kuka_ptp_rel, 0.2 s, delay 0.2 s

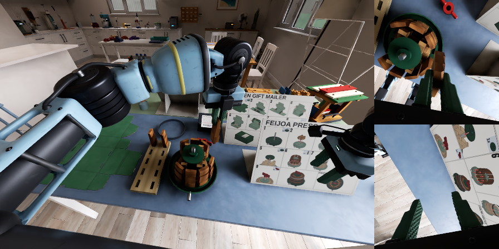R joints 123 74 -96 118 -87 91 -34, 419 -375 220, 0 -1 -100, 98 -22 0, 48. L joints 123 -1 -84 65 -84 99 83, 527 -56 300, 0 -1 -100, 26 -97 1, 13. Torso joints 431. Base. Camera 183 10 587, 73 9 -67, 12 -99 0

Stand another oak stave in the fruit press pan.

R: PTP_REL {A1 -0.01, A2 0.21, A3 0.00, A4 0.05, A5 -0.01, A6 -0.05, A7 -0.16}
L: PTP_REL {A1 -4.16, A2 1.75, A3 -2.87, A4 3.58, A5 -2.96, A6 -3.85, A7 1.82}
L: GRIP(0.0)
